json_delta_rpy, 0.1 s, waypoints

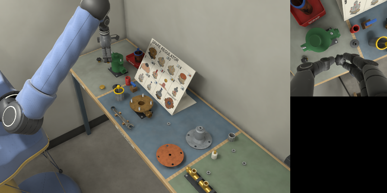R 759 41 172, -1 0 -100, -65 -76 0, 21, tips 0 -22 175, 15 22 177, -15 22 177. Base. Camera -140 -1196 1233, 51 52 -68, 70 -72 -2

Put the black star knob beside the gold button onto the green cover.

{"arm": {"position": {"x": 21.0, "y": -10.8, "z": 10.5}, "rotation": {"roll": 0.0, "pitch": -0.4, "yaw": 30.6}, "grip": 0.05, "thumb": {"thumb_x": 0.0, "thumb_y": 36.9, "thumb_z": -20.9}, "index": {"index_x": 0.0, "index_y": -32.1, "index_z": -14.1}, "middle": {"middle_x": 0.0, "middle_y": -32.5, "middle_z": -14.5}}, "base": {"forward": 0.0, "left": -0.1, "turn_left": 0.0}}
